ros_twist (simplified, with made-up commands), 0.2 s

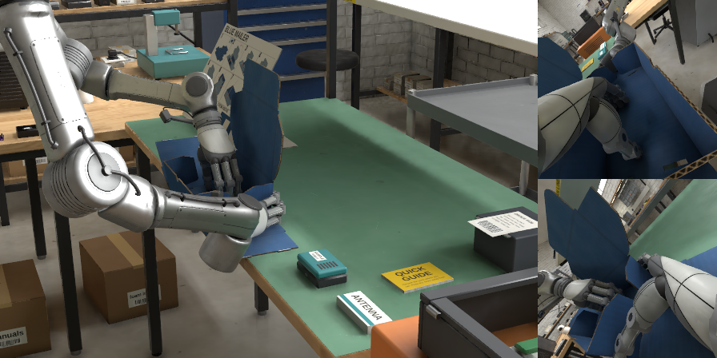R 486 -89 821, -9 99 -7, 99 8 -6, 104, tips 6 -40 114, 25 143 112, 6 143 112, -11 143 108. L 492 38 797, 0 -1 -100, -8 100 -1, 87, tips 10 2 134, 25 -103 135, 8 -99 134, -11 -104 131. Base. Camera -53 -1641 1477, 35 87 -35, 93 -38 -2

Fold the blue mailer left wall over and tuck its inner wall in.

right_twist: {linear: {x: -0.003, y: 0.000, z: 0.007}, angular: {x: -0.07, y: -0.02, z: 0.01}}
right_gripper: {position: 0.104}
right_thumb: {thumb_x: 0.000, thumb_y: 0.000, thumb_z: 0.000}
right_index: {index_x: 0.000, index_y: 0.000, index_z: 0.000}
right_middle: {middle_x: 0.000, middle_y: 0.000, middle_z: 0.000}
right_ring: {ring_x: 0.000, ring_y: 0.000, ring_z: 0.000}
left_twist: {linear: {x: 0.000, y: 0.000, z: 0.000}, angular: {x: 0.00, y: 0.00, z: 0.00}}
left_gripper: {position: 0.087}
left_thumb: {thumb_x: 0.000, thumb_y: 0.000, thumb_z: 0.000}
left_index: {index_x: 0.000, index_y: 0.000, index_z: 0.000}
left_middle: {middle_x: 0.000, middle_y: 0.000, middle_z: 0.000}
left_ring: {ring_x: 0.000, ring_y: 0.000, ring_z: 0.000}
cmd_vel: {linear: {x: 0.000, y: 0.000}, angular: {z: 0.00}}
